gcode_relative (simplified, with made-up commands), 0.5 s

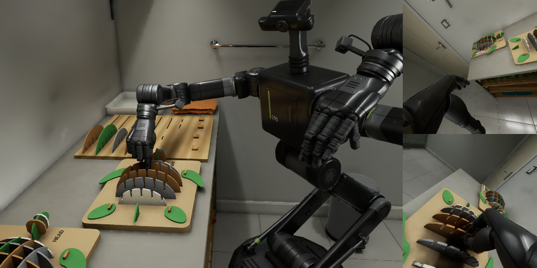R 584 -29 894, 3 7 -100, 56 82 7, 0, tips 15 38 125, 16 53 126, 7 44 68, -10 41 61, -21 40 55. L 378 472 1109, 0 0 -100, -100 0 0, 96, tips 15 12 123, 21 -106 124, 4 -106 125, -13 -107 122, -28 -104 102. Base. Camera 818 863 1362, -39 -84 -38, -90 43 -1

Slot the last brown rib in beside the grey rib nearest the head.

T1 G91 G1 X1.6 Y-1.2 Z-7.1 A0.2 B0.4 C0.0 S0.0
